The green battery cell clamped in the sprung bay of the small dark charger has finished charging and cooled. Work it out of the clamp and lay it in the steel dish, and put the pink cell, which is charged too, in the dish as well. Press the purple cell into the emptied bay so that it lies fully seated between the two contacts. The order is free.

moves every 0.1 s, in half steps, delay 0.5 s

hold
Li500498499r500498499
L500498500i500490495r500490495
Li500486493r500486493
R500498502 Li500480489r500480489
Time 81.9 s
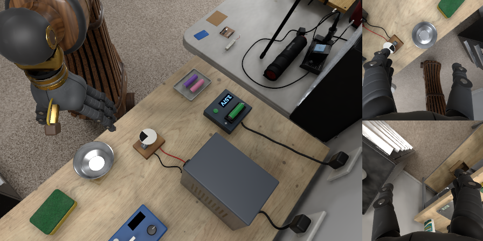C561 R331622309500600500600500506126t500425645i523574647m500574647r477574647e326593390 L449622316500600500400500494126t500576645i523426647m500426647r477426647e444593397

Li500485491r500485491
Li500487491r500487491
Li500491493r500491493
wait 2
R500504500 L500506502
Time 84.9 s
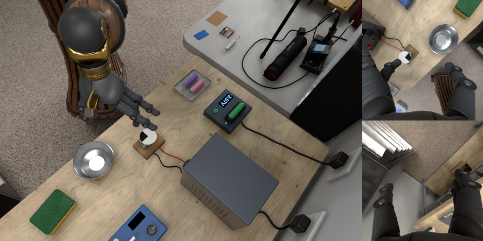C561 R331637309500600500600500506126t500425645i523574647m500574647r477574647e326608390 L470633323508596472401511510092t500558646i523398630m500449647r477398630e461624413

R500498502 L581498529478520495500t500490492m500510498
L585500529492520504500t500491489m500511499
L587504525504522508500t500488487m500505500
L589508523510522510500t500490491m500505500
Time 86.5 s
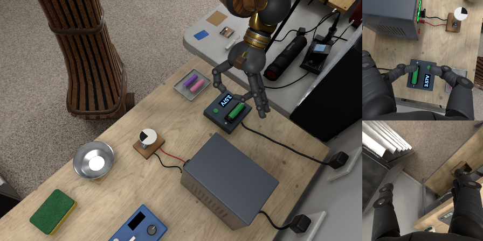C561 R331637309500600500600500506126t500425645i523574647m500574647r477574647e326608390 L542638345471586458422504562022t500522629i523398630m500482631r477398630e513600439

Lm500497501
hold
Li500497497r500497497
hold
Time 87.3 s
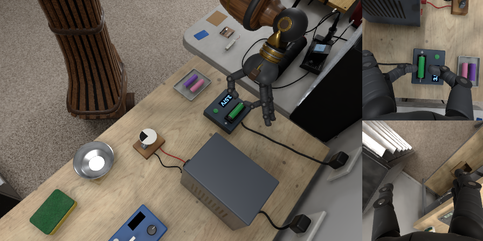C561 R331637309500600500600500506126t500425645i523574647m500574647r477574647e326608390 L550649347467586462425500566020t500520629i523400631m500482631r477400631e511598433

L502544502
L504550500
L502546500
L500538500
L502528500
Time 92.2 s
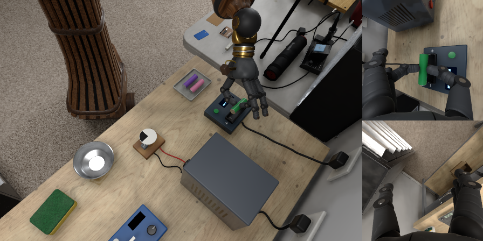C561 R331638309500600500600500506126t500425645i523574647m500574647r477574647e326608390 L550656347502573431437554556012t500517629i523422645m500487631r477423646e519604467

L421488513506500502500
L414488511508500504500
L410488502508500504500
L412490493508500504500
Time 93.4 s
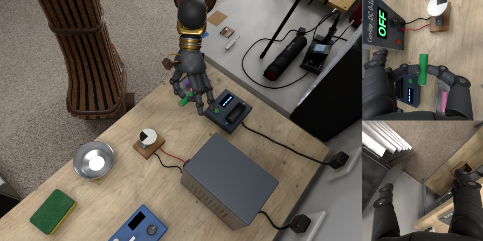C561 R331637309500600500600500506126t500425645i523574647m500574647r477574647e326608390 L507651347498582443432541561012t500517629i523422645m500487630r477423646e509618463

L432498441514498507500t500494496m500509495
R500498502 L432500445516498507500t500493495m500510494
L432502445518498507500t500492495m500512493
L430506445518498507500t500491494m500513492
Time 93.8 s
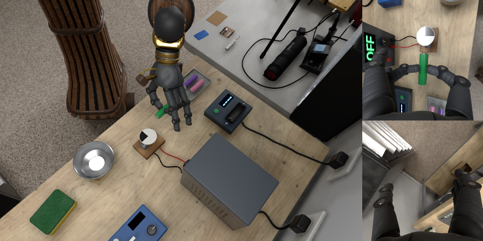C561 R331637309500600500600500506126t500425645i523574647m500574647r477574647e326608390 L491650336494588454430529565012t500517629i523422645m500487631r477423646e488630440

L426510447514498507500t500490494m500514492
L426514453510498504500
L430516459508498504500
L435516467508498504500
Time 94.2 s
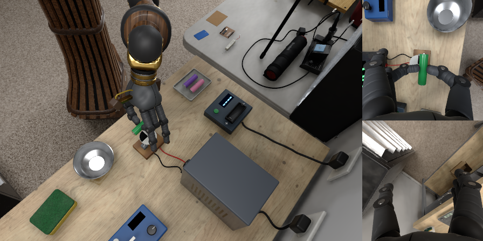C561 R331637310500600500600500506126t500425645i523574647m500574647r477574647e326608390 L477651323490593464427517566012t500516629i523422645m500487631r477423646e470627421

L445516476508498502500
L457514482506500502500
L468512487504500502500t500492495m500512493
L480508491t500495497m500508496
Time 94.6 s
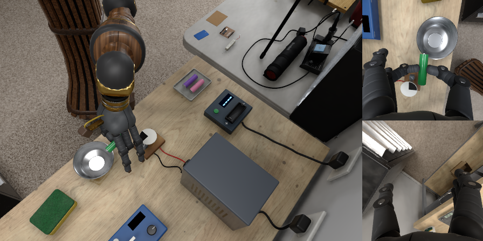C561 R331638309500600500600500506126t500425645i523574647m500574647r477574647e326608390 L460654312485596474426507567012t500516629i523422645m500487631r477423646e456620408

Lm500506497
L498498500500500502500
hold
Lt500496498
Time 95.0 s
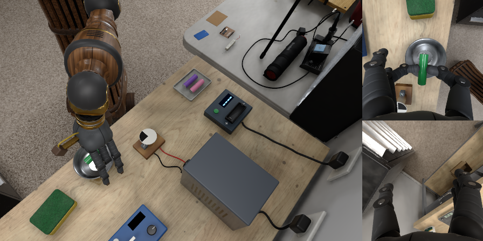C561 R331637309500600500600500506126t500425645i523574647m500574647r477574647e326608390 L449657307483597480425501567012t500516629i523422645m500487631r477423646e450615402

hold
hold
hold
hold
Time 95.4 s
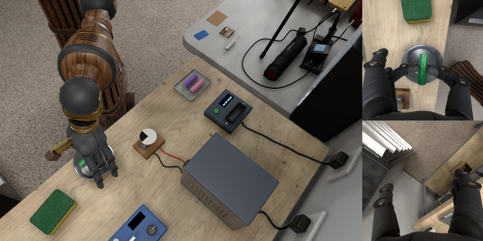C561 R331637309500600500600500506126t500425645i523574647m500574647r477574647e326608390 L447658306483597480425500566012t500516629i523422645m500487631r477423646e449615402

R500498502 L498496504
hold
R502498500
hold
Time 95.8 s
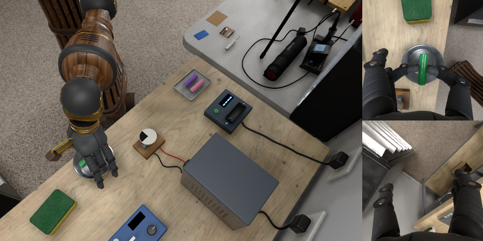C561 R331637309500600500600500506126t500425645i523574647m500574647r477574647e326608390 L447658306483596480425500566012t500516629i523422645m500487631r477423646e449615402

L502498500
L500500502
R500498502 L500510502
L500520502
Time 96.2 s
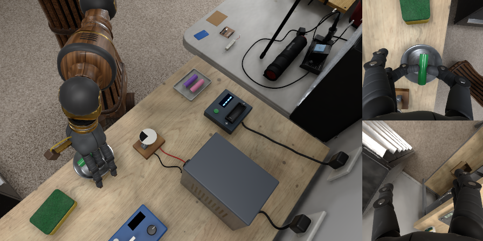C561 R330637310500600500600500506126t500425645i523574647m500574647r477574647e326608390 L446658306483596480425500566012t500516629i523422645m500487631r477423646e449615402

R498500502 L500528500
L502532498
L502530500
R500498500 L502524502
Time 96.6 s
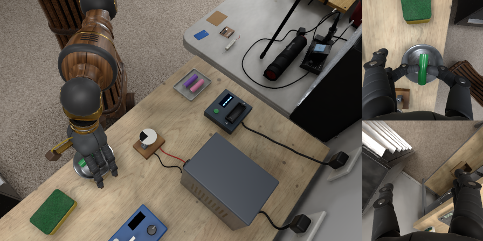C561 R331637309500600500600500506126t500425645i523574647m500574647r477574647e326608390 L447659306483596480425500566012t500516629i523422645m500487631r477423646e449615402

L502518502
L500514500t500497498m500505497
Lt500499499m500502499
Lt500501500m500499500
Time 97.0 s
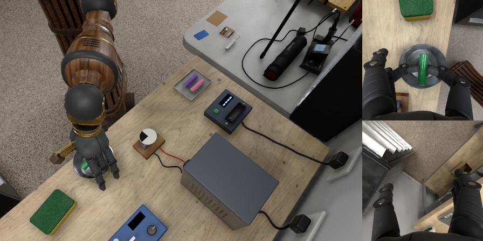C561 R331637309500600500600500506126t500425645i523574647m500574647r477574647e326608390 L447665306482597481425500566012t500516629i523422645m500487631r477423646e449616402

Lt500502500m500498500
Lt500504500m500496500
L502498502t500503500
L500500500t500501500i500490495m500497500r500489495
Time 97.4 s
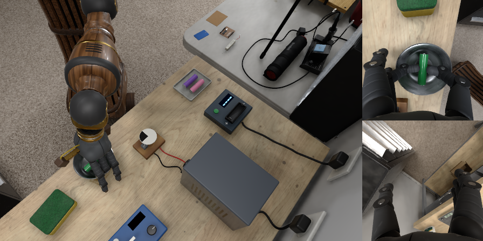C561 R331637309500600500600500506126t500425645i523574647m500574647r477574647e326608390 L447669306482597481425500566012t500516629i523422645m500487631r477423646e449616402

L498500498i500487493r500487493
hold
Lr500498498
Lm500499500r500502501
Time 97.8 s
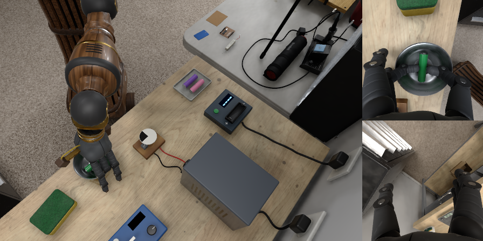C561 R331637309500600500600500506126t500425645i523574647m500574647r477574647e326608390 L448669306483596480425500566015t500518629i523422645m500485631r477423646e449616403

L500500502r500495497
L502500502t500501501m500499500
R502500500 Lr500493495
L502496502r500500499
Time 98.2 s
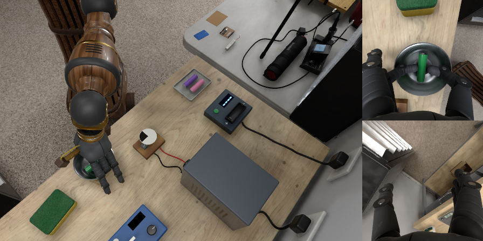C561 R331637309500600500600500506126t500425645i523574647m500574647r477574647e326608390 L447669306483597480425500566018t500519628i523411639m500483631r477413642e449616402

L500480502m500498500r500501500
L502462502500498500500t500504500i500498498m500495500r500494496
L508448508500496500500t500512501i500493495m500488500r500489492
L519444521498490500500t500517504i500491493m500481508
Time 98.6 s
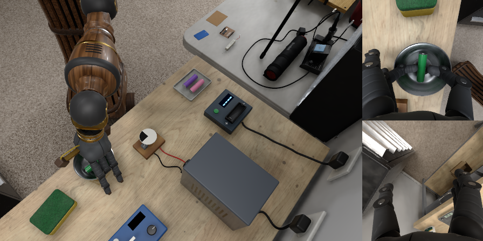C561 R331637309500600500600500506126t500425645i523574647m500574647r477574647e326608390 L448669306482596480425500566018t500519629i523410639m500483631r477412640e449616403

L535452535494480500500t500519512i500491493m500479515r500487490
L546462548492472500500t500516513i500494495r500488490
L558470558492470500500r500490492
L564476563492470500500i500498498r500496497
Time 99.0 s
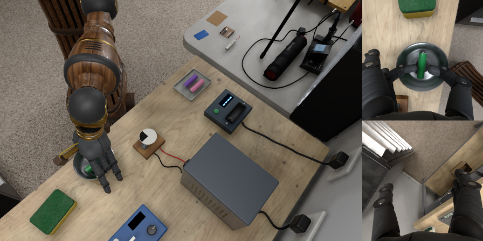C561 R331637309500600500600500506126t500425645i523574647m500574647r477574647e326608390 L448664306483596480425500566023t500521629i523409638m500480631r477413641e450616403

L558484558492470500500r500496496
L550490552492470500500
R500498502 L544492548492468500500t500500499r500498498
R500498502 L542494546492468500500
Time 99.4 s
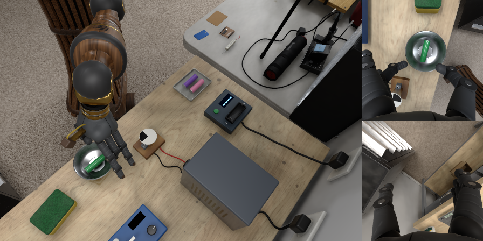C561 R331637309500600500600500506126t500425645i523574647m500574647r477574647e326608390 L456654314487595473415503552066t500541641i523399631m500457645r477402633e456626413

R502498500 L548498548492468500500t500501500
R502500498 L552500550490466500500
L554500552490466500500
L554500554492466500500
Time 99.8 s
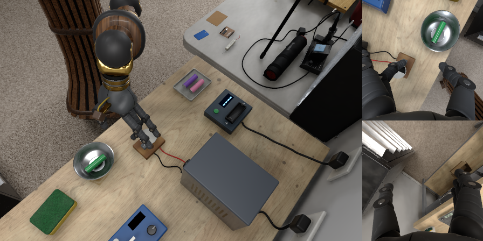C561 R330637310500600500600500506126t500425645i523574647m500574647r477574647e326608390 L468650326495593464405507531070t500544644i523398629m500457646r477398630e466633426

R500498502 L554500556492466500500
L554500554490468500500
R498500502 L550502550490468500500
L546502548490468500500
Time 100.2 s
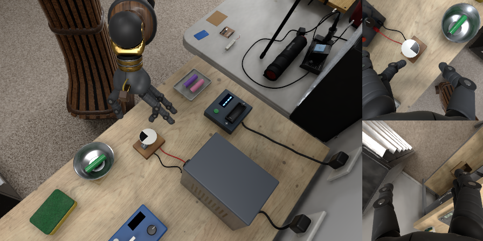C561 R331637309500600500600500506126t500425645i523574647m500574647r477574647e326608390 L478650336504591458401508508070t500545644i523398629m500457646r477397629e474636437

L542502544492466500500
R500498500 L540504540492466500500
L542508544492468498500
L550510550492470498500
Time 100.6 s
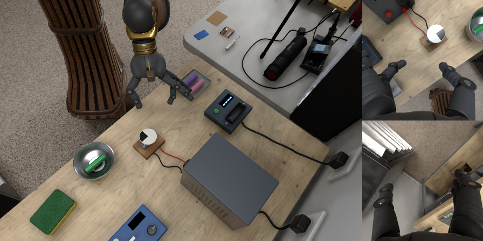C561 R331637309500600500600500506126t500425645i523574647m500574647r477574647e326608390 L492650349517587454403508479071t500545644i523398629m500457646r477397629e491633456

L558514556492470500500
L562520560492472500500
R500498502 L554522556492474500500
L546518548492476500500
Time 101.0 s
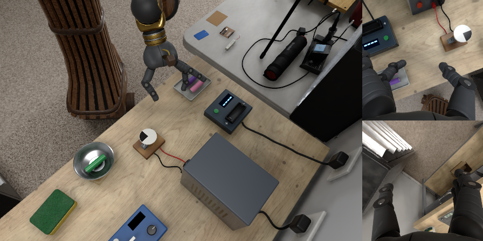C561 R331637309500600500600500506126t500425645i523574647m500574647r477574647e326608390 L501651358529584454411506454071t500545644i523398629m500457646r477397629e501627467

R498500500 L535516535494480500500
R498502498 L521514521496484500500
L512508508
L506502504
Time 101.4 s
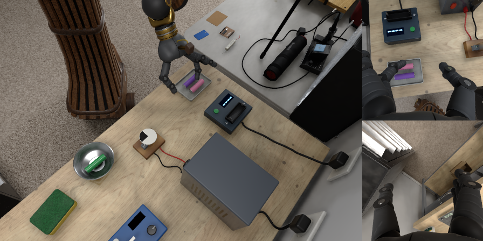C561 R331637309500600500600500506126t500425645i523574647m500574647r477574647e326608390 L514655371540581456423503436071t500545644i523398629m500457646r477397629e515610480

hold
R500498502
R502498502
L500500502
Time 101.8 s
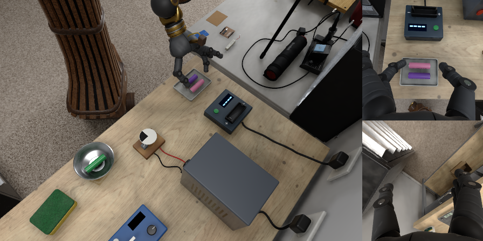C561 R331637309500600500600500506126t500425645i523574647m500574647r477574647e326608390 L521658377546579458433500426071t500545644i523398629m500457646r477397629e519602483

R500500500
L500500500
L502512502
L502526502
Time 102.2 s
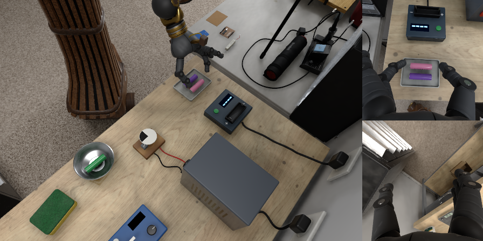C561 R331637309500600500600500506126t500425645i523574647m500574647r477574647e326608390 L521658378546579459433500426071t500545644i523398629m500457646r477397629e520601483

L502536502
L502538502
L502534502
L500528502
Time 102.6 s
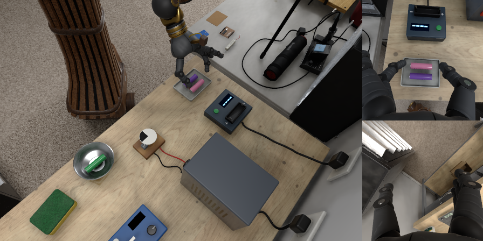C561 R331637309500600500600500506126t500425645i523574647m500574647r477574647e326608390 L521659378546579459433500426071t500545644i523398629m500457646r477397629e519602483

R500498502 L500520502
L500514502
L500508502500498500500
hold
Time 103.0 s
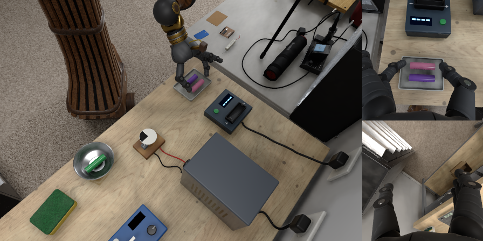C561 R331637309500600500600500506126t500425645i523574647m500574647r477574647e326608390 L522667378546579459433500426071t500545644i523398629m500457646r477397629e514611485

hold
Lt500497496m500504494
Lt500494498m500507500
Lt500486498i500504504m500520497r500505504
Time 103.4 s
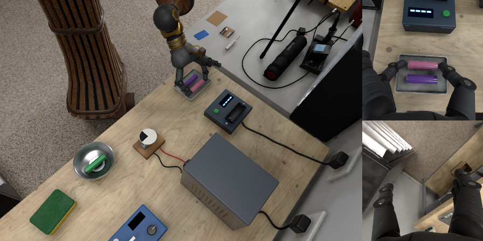C561 R331637310500600500600500506126t500425645i523574647m500574647r477574647e326608390 L522671378546579459433500426071t500545644i523398629m500457646r477397629e511615486

Lt500478495i500506505m500530492r500506505
Lt500483496i500506505m500524493r500506505
Lt500482495i500506505m500525492r500506505
Li500506505r500506505
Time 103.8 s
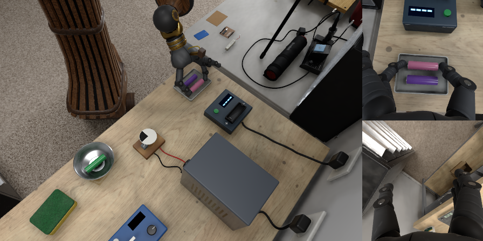C561 R331637309500600500600500506126t500425645i523574647m500574647r477574647e326608390 L522671378546579459434500425066t500544642i523398629m500460643r477397629e511615486

Lt500483496i500507505r500507505
Lt500484496
Lr500507504
Li500505503m500524493r500507504
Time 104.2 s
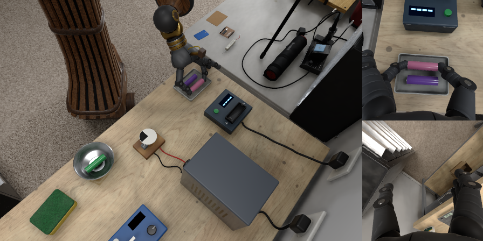C561 R331637309500600500600500506126t500425645i523574647m500574647r477574647e326608390 L522671378546579459434500425059t500540642i523403634m500463643r477403634e511615486

L500494498
L500480500i500505503m500523493r500507504
L500462500i500504502r500507504
R500498500 L498446500t500485497r500507504
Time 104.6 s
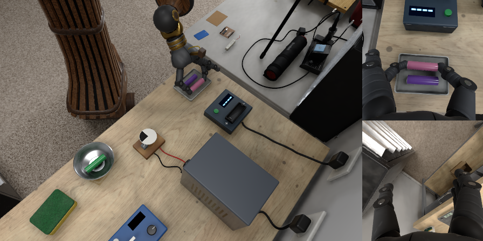C561 R331637309500600500600500506126t500425645i523574647m500574647r477574647e326608390 L522671378546579459434500425059t500540641i523410639m500463643r477408637e511615486

R498500500 L485440485i500502501m500523494r500507504
L467440467i500503501m500522494
R498500500 L456450454
L450466450i500503501
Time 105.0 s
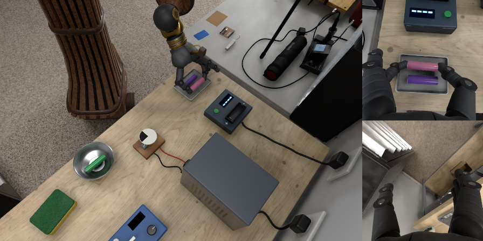C561 R331637310500600500600500506126t500425645i523574647m500574647r477574647e326608390 L522668379546579459434500425059t500540641i523415642m500463643r477414641e514611486

L448478448t500486497i500503501
L444486446m500521494
L440490442
R500500500 L434492437
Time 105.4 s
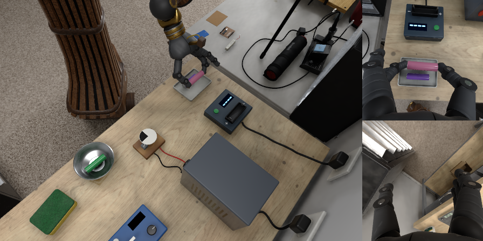C561 R331637310500600500600500506126t500425645i523574647m500574647r477574647e326608390 L519657375546579459433500425059t500540641i523418643m500463643r477421645e515610482

L430494435
L431496433
L431498433t500488498m500520496
L431498433m500519496
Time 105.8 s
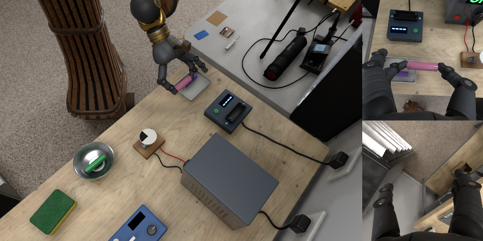C561 R331637309500600500600500506126t500425645i523574647m500574647r477574647e326608390 L506651362545579459433500425059t500540641i523422645m500463643r477422645e489636463

L433498433t500489498m500518496
L433500433
L431502433m500517496
L431504433t500489498m500516497
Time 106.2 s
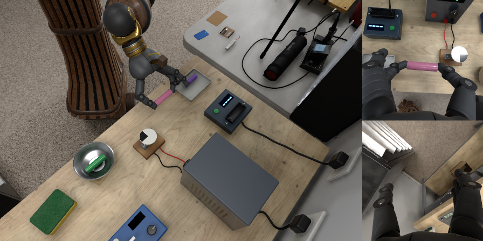C561 R331637309500600500600500506126t500425645i523574647m500574647r477574647e326608390 L491650347546579459433500425059t500540641i523422645m500463643r477422645e462644445

L432508435t500490498
L434512437
L436516437
L442518444
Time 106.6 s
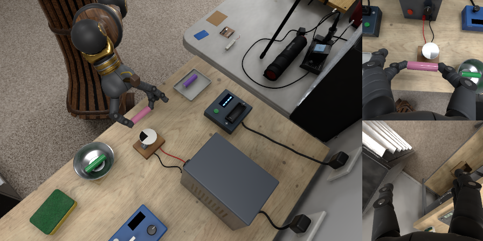C561 R331637309500600500600500506126t500425645i523574647m500574647r477574647e326608390 L476650332546579460434500425059t500540641i523422645m500463643r477422645e442641431

R500498502 L450516454m500515497
L461514466
L477512475
L489508486t500491498
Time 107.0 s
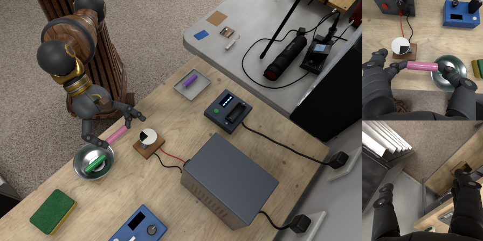C561 R331637309500600500600500506126t500425645i523574647m500574647r477574647e326608390 L461653317546579460434500425060t500540641i523422645m500463643r477422645e430634421

R502498500
hold
hold
hold
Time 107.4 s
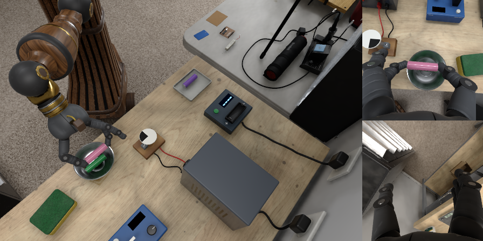C561 R330637309500600500600500506126t500425645i523574647m500574647r477574647e326608390 L450657308546579459434500425060t500540641i523422645m500463643r477422645e426628415

R498500502 L498500500
hold
hold
L500506502
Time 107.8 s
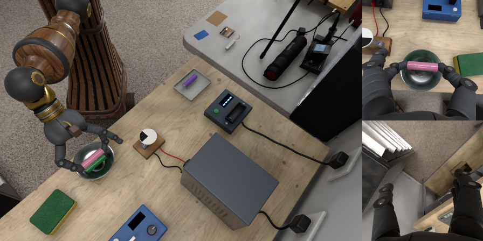C561 R331637309500600500600500506126t500425645i523574647m500574647r477574647e326608390 L450657306546579459434500425060t500540641i523422645m500463643r477422645e425628414

L500516502
L500522502
L500520500
L500516500
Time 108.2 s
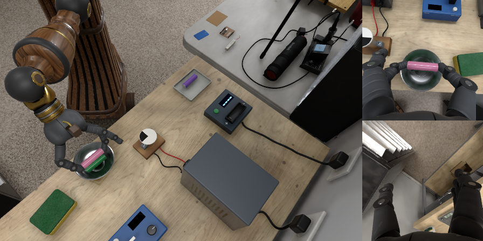C561 R331637309500600500600500506126t500425645i523574647m500574647r477574647e326608390 L450657306546579459434500425060t500540641i523422645m500463643r477422645e425628414

L500512500t500492499m500512498
L500506500t500497500m500505500
Lt500501501m500500501
Lt500501502m500498503
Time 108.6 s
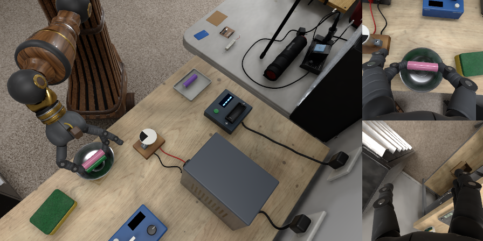C561 R331637309500600500600500506126t500425645i523574647m500574647r477574647e326608390 L449661306546579459434500425060t500540641i523422645m500463643r477422645e426628415

Lt500502504m500497504
L500500502t500501504
hold
Lt500509501i500475484m500496500r500475484
